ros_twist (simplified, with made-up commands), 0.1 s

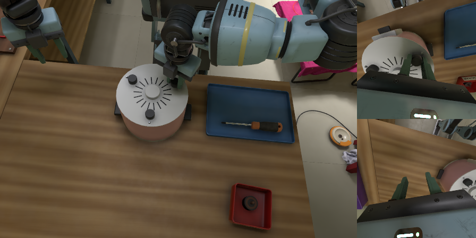R 340 -356 211, 0 1 -100, -44 90 0, 46. L 345 -26 148, 0 0 -100, 45 89 0, 25. Base. Camera 718 -31 730, -40 4 -92, -7 100 7

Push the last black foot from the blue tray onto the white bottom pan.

right_twist: {linear: {x: 0.000, y: 0.000, z: 0.000}, angular: {x: 0.00, y: 0.00, z: 0.00}}
right_gripper: {position: 0.046}
left_twist: {linear: {x: 0.000, y: -0.002, z: -0.003}, angular: {x: 0.00, y: 0.00, z: 0.00}}
left_gripper: {position: 0.037}
cmd_vel: {linear: {x: 0.000, y: 0.000}, angular: {z: 0.00}}
